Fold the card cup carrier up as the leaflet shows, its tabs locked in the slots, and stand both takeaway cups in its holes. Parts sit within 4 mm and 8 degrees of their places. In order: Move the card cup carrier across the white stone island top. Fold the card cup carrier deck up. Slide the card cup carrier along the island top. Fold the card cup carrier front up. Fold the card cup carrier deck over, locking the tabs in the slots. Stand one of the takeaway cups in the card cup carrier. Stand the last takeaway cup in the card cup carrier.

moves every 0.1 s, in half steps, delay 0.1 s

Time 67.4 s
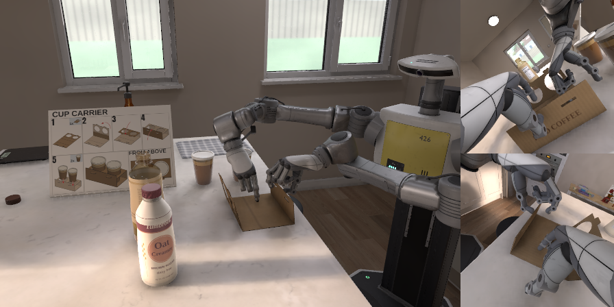C520 R513628512523596516522511403053t511503634i516598636m507547581r489543571e532582605 L531616487454588489586547520019t516473622i517423624m507453580r489456571e624591423

L547522509t500502500
Ri499505499 L535520506
L521514504
L511508501
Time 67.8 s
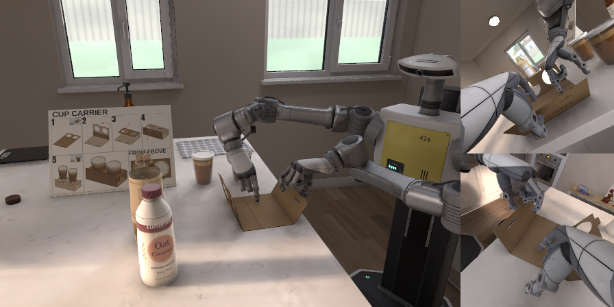C520 R513628512523596516522511403053t511503634i516598635m507547581r489543571e532582605 L540620489454588489586547520020t516475622i517423624m507453580r489456571e626594421

hold
hold
hold
R503504500i499505500 L507500499
R503496500 L512500499502502499500t500502500i500498500
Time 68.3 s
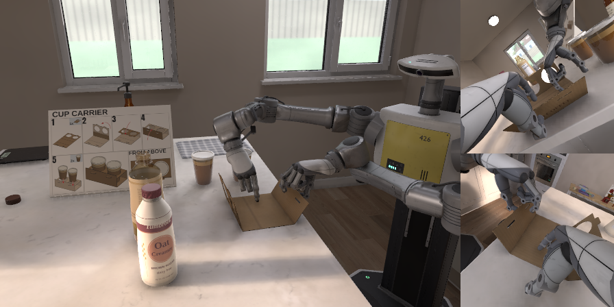C520 R513628512523596516522511403053t511503634i516598635m507547581r489543571e532582605 L540621489454588489586547520021t516475622i517423624m507453580r489456571e627595421

R502476499504504502500 L518492494506504495500t499506500i499495500
R503454498502510503500t500502500i500501500 L521482488513508490500t498509503i499492503
R509432498501522504500t501505499i501493500 L521468481521514484500t498511506i499490506e540470464
R510424497499532506500t502508495i501489497 L519460473526516478500t497514509i500493508
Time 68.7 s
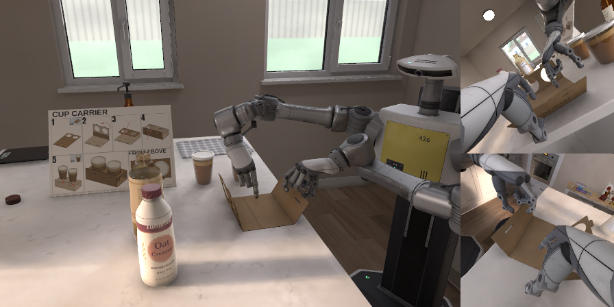C520 R512622512523596517517513402055t511504634i515602635m507547581r489543571e533579605 L544619488459591497589541519030t514482624i516417625m507453580r489456571e630594417

R509422493498540507500t502510492i500489495 L515458463529518475500t497512508i500493508
R505426491496544508500t502510490i500490492 L510464457530520474500i500490506
R498442481499544508500t502510493i500491491 L502476443529524475500t499505502
R490460470503544508500t502510496i501490493 L495486431526526478500t500502501
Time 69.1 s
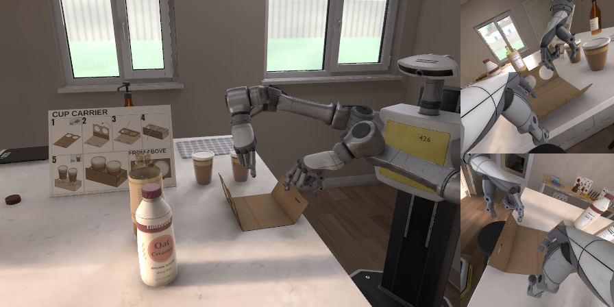C520 R513606510521597508487511402035t514516625i516587629m507547581r489543571e535571611 L547612481478595520597520512050t511495633i516404635m507453580r489456571e641586409

R481480459505544506500t501508498i501490496e497476467 L490496419526526478500t500500501
R476492453508544507500i501496499 L487502414526526478500t500501500
R473498452508544507500i500497500 L483506422524526479500
R473498452509546508500t500502500i500497500 L479514440525526480500t500501500
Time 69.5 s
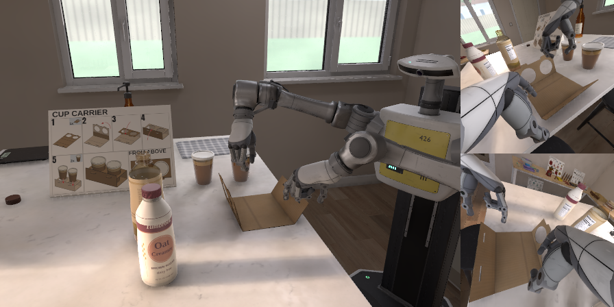C520 R508602501520598507455515412021t516525622i517577624m507547581r489543571e535565605 L544611465500592540600503495053t511496634i516402636m507453580r489456571e649582405

R472498454509544508500t499498503i501492498m500500498r500500499 L470526470527524482500
R473498452509544508500t500498500i500499500m500500499r500500501 L462538494527522482500
R473500452509544508500t500501499i500500501r500500501 L463544511522518486500
R473500452509544508500i500502501m500500501r500500501 L472546519517514489500
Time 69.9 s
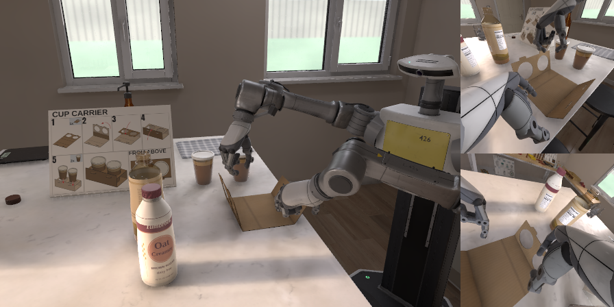C520 R502602491518598507428517432020t515524623i518573623m507547579r489543571e534563593 L538618460520581555597492477053t511497634i516402636m507453580r489456571e640588410

R471502456509544505500 L484540522509508495500
R471504459508544501500 L493534521503502498500
R470508465506542495500e510496411 L497528515500500500500
R470514470507538492500t500501501 L500526510
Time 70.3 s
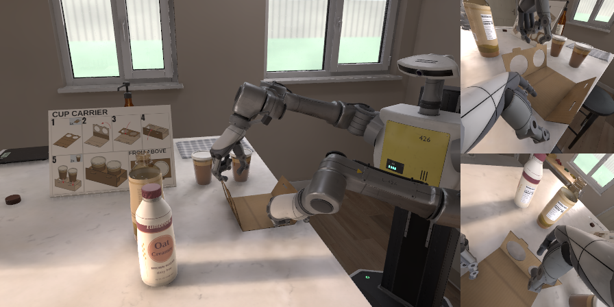C520 R495603482519598507411520460018t516526622i518574624m507547580r489543572e535562576 L534626465527576559595489471053t511497634i516402636m507453580r489456571e632595415

R477512480505528494500 L502522506
R487510487504518495500 L501518504
R494506495502510499500 L502518506i499499500
L502520506
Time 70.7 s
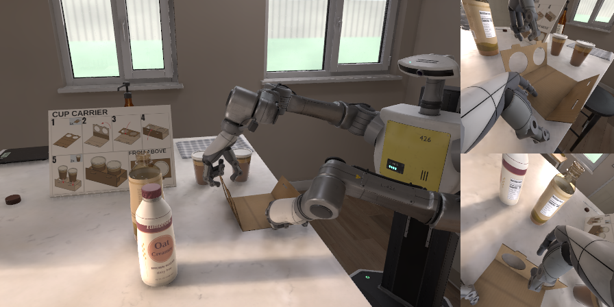C520 R491605477526596505406526478017t516527623i518574624m507547580r489543572e537562564 L534629465525577559595492471053t511497634i518403636m507453580r489456571e632597416

Li497498500
Li496497499
R501500502 Li496496499
L505518506i495495499
hold
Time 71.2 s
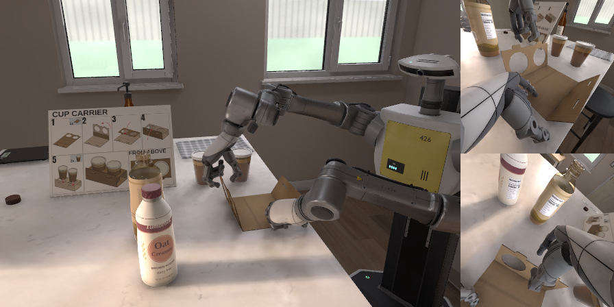C520 R491605477525597505406526479017t516527623i518574624m507547580r489543572e537562563 L534629465523577560596493472052t511497634i519404635m507453580r489456571e633598415

R501506502 Li494495499
R501514502 Li494495499
R504522502 Li494495499
R510528503 Li494494499
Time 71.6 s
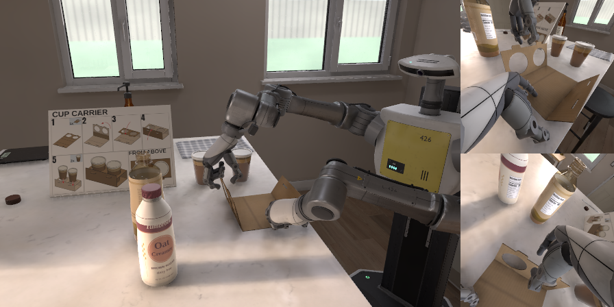C520 R491607478525597505406526479017t516527623i518574624m507547580r489543572e536563563 L534629465523577560596493472052t511497634i518403635m507453580r489456571e633598415

R510528503 Li494494499
R507526502 Li494493499
R504518502 Li493493499
R501512502
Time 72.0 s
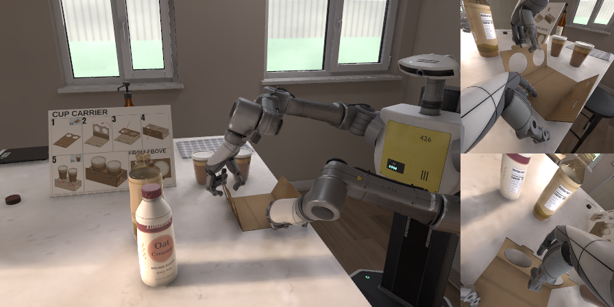C520 R493613478525597506406526479017t516527623i518574624m507547580r489543572e535565565 L534629465523577560596494471052t511497634i517403636m507453580r489456571e633598415

Li493492498
hold
Rt501502500i500498500
Rt501506500i500495500 Li493491498
hold
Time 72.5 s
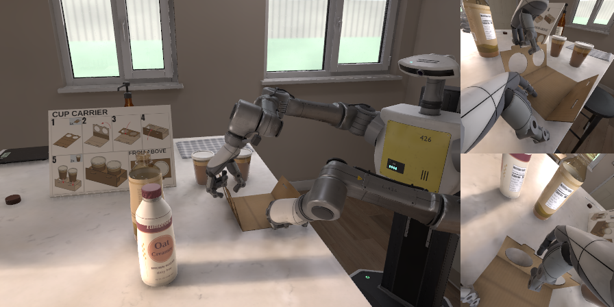C520 R493614478525597505406526479017t516528623i518574624m507547580r489543572e535566565 L534629465523577560596494471052t511497634i517403636m507453580r489456571e633598415

Rt501506500i500495500
Rt501506500i501495500
Rt501506500i501495500 Li493490497
Rt501506500i501495500
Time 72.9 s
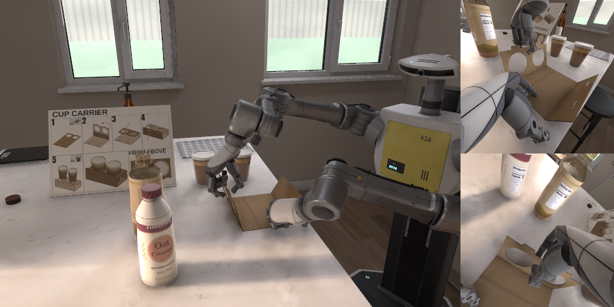C520 R493614478525597505406526479007t517535623i518568624m507547580r489543572e535566565 L534629465523577560596494471053t511497634i516403636m507453580r489456571e633598415

Rt501506500i500495500
Rt501506500i500495500
Rt501506500i500495500 Li493490498
Ri501495500
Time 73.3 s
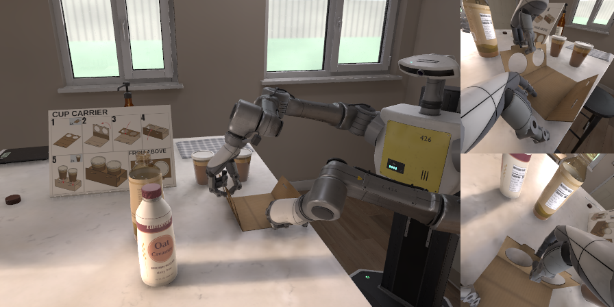C520 R493614478525597505406526479000t518542623i519563624m507547580r489543572e535566565 L534629465523577560596494471053t511497634i516402635m507453580r489456571e633598415

Ri501495500 Li493489497
Rt500503498i500497498r500500499 Li493489497
Rt501508496i501493495m500500497r500500497
Rt501512494i502490493
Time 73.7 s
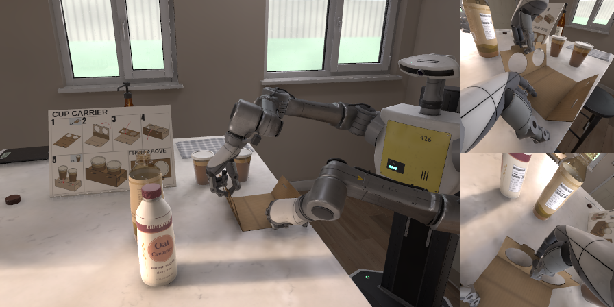C520 R493614478525597505406526479000t519545623i519560624m507547580r489543571e535566565 L534629465523577560595494471053t511497634i516402635m507453580r489456571e633598415

Rt501512495i502489494m500500496r500500497 Li493489497
Rt501511495i502490495m500500497r500500497 Li493488497
Rt501511495m500500497r500500497
Rt501511495m500500497r500500497
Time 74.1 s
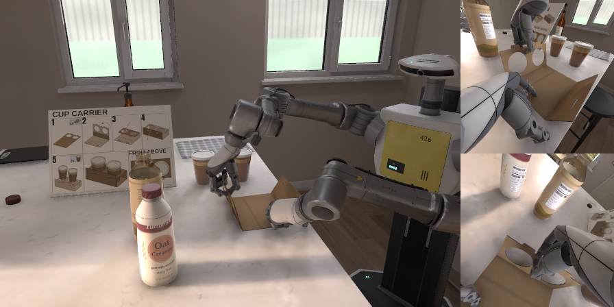C520 R493614478525597505406526479000t519546622i519559623m507547576r489543567e535566565 L534629465523577560595494471053t511497634i516402635m507453580r489456571e633598415

Rt501511496m500500497r500500497
Rt501511496m500500497r500501497
Rt501511496m500500497r500501497
Rt501511495m500500497r500501497
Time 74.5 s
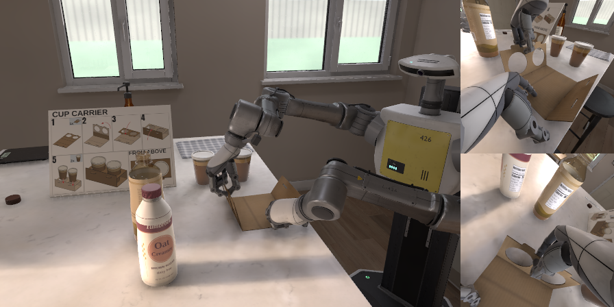C520 R493614478525597505406526479000t519546622i519559623m507547572r489544564e535566565 L534629465523577560595494471053t511497634i516402635m507453580r489456571e633598415

R498502501 Li492488497
R496504501t501511495m500501498r500501498 Li492487497
hold
hold
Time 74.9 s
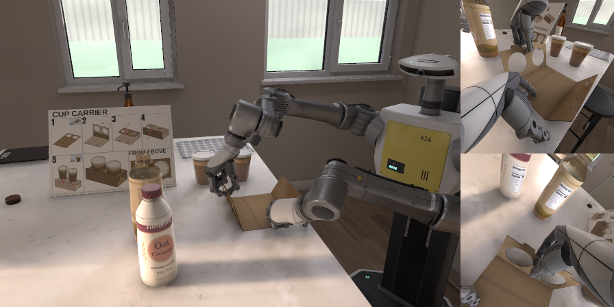C520 R492614478525597505406526479000t519546622i519559623m507548569r489545561e535566565 L534629465523577560595494471053t511497634i516402635m507453580r489456571e633598415

Rt501511495m500501499r500502500
hold
R500500500 Li493487497
R501498502498498504500
R507494502497498510500
R511488504497500515500
R516484505495500519500
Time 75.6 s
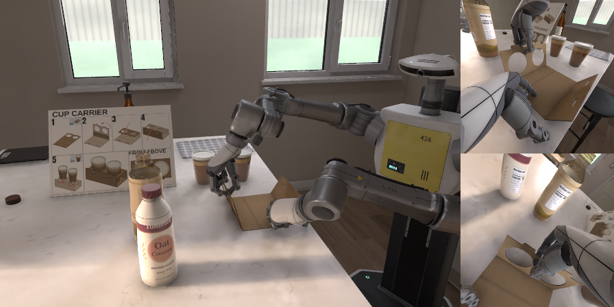C520 R493613478522597505405522478000t519546622i519559623m507549568r489547561e535566567 L534629465523577560595494471053t511497634i516402636m507453580r489456571e633598415

R522482506493500523500
R526480508494500528500
R530478510495500529500e501484527
R536478510493500531500e501484524
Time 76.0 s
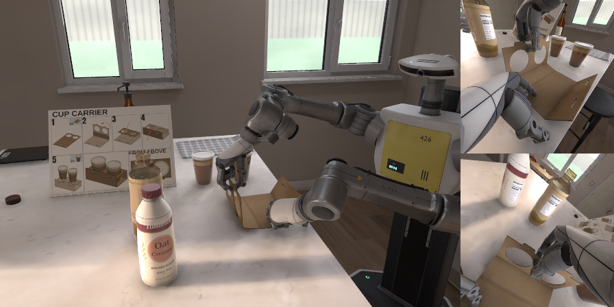C520 R497610479504600501403504478000t519546622i519559624m507549568r489547561e534564574 L534629465523577560595494471054t511497634i516401636m507453580r489456571e633599415

R541480511492500532500e502488522
R545484513492500532500 L501520504
R547488512492500532500
R550492512493500531500
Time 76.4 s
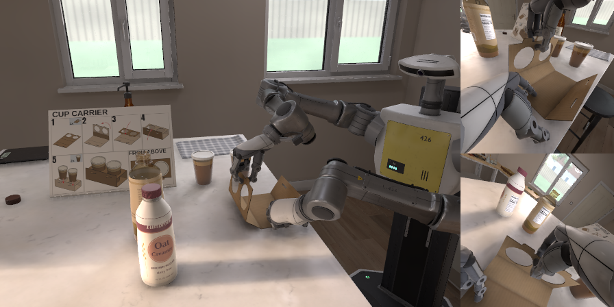C520 R505606481480598495405479479000t519546622i519559624m507549568r489547561e535561579 L534629465523577560595494471054t511497634i516401636m507453580r489456571e633599415

R550498512494500528500
R550502512494500525500
R549506510496500524500e499504486
R546510510497500522500e500504480 Li493489496
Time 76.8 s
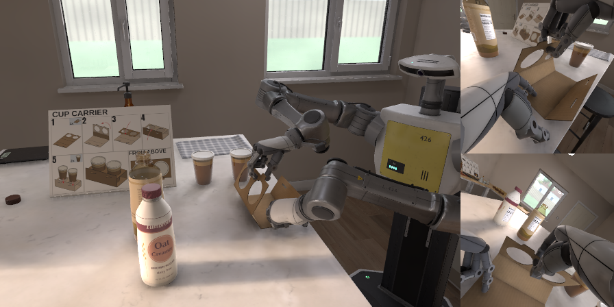C520 R515604483459591489412458480000t519546622i519559624m507549568r489547561e534562580 L534629465523577560596494471054t511497634i516401636m507453580r489456571e633599415

R543514510498500520500e500510474
R537514509497502515500
R528512506499502511500
R517510502501500507500 Li494490497
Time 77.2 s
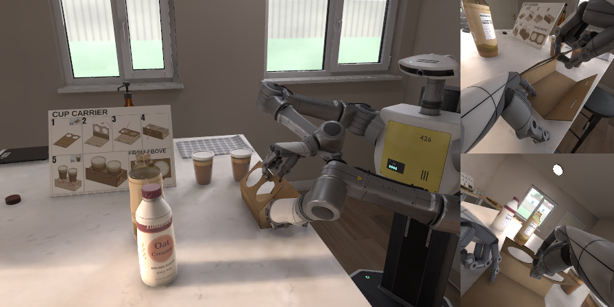C520 R523606485445583486419444482000t519546623i519560624m507549568r489547561e534564576 L534629466523577560595494471054t511497634i516400635m507453580r489456571e633599415

hold
Li494490498
R500502500
Li494491498
R497502500
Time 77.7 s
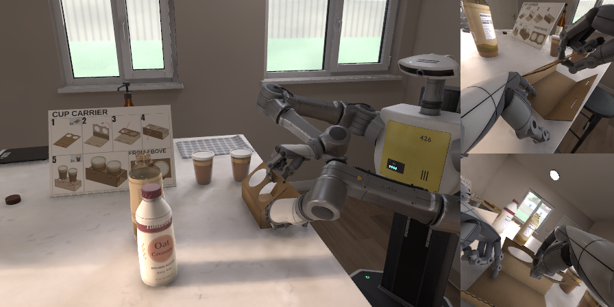C520 R526607486442580486421441482000t519546623i519560624m507549568r489547561e534565574 L534629466523577560596494471054t511497634i516400635m507453580r489456571e633599415

R489500496502500496500 Li494491498
R478496494503500490500
R464492493505500484500
R451490490505500481500
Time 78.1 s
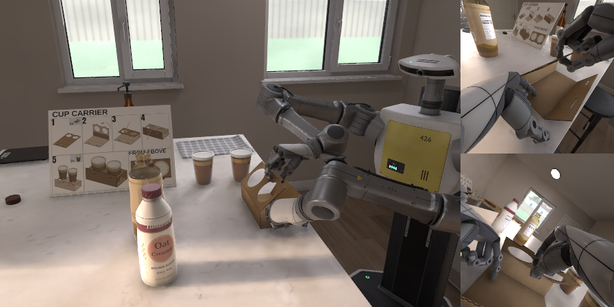C520 R524607485444582486420443482000t519546623i519560624m507549568r489547561e534564575 L534629466523577560596494471054t511497634i516400635m507453580r489456571e633599415

R445492487506500478500e502488516 Li494492498
R446496489506500478500e503488510 L501518504
R454500490505500481500 L502512503
R465502491503500485500 L502504503497498492500
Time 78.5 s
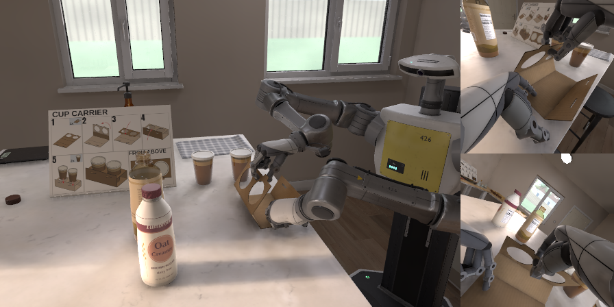C520 R514605483457590490413456480000t519546622i519559623m507549568r489547561e534562579 L534629465523577560596494471054t511497634i516400635m507453580r489456571e633598415

R480502498 L504498502497490492500i494493498
R493500501 L507494502498480494500i495494499e516482485
R501498502500500500500 L510494503499470498500i497497499
L514496505498462501500i499501500
